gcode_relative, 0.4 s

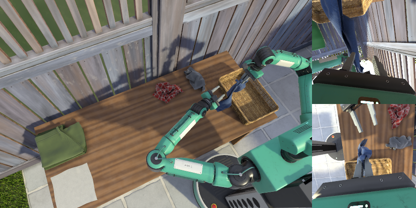R 510 -79 1232, -1 26 -96, 100 8 2, 5. L 530 39 1156, 30 -94 -16, 88 21 43, 50. Base. Camera 119 675 2326, 39 -19 -90, -43 -90 1

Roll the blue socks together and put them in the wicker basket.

T1 G91 G1 X-0.1 Y-0.3 Z0.0 A0.0 B0.0 C0.0 S4.8
T2 G91 G1 X0.8 Y-25.9 Z25.2 A-10.2 B13.7 C-0.1 S50.2
